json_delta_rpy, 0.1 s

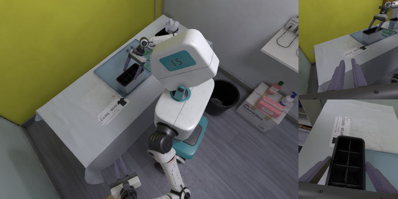R 510 -180 890, 15 63 -76, 97 -23 0, 103. L 203 400 1047, 73 -53 -44, -59 -81 0, 20. Base. Camera -19 447 1990, 24 -40 -88, -88 -48 -1

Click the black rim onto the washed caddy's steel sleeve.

{"right": {"position": {"x": 0.4, "y": 0.7, "z": 7.9}, "rotation": {"roll": 0.8, "pitch": -0.1, "yaw": 0.2}, "grip": 0.73}}
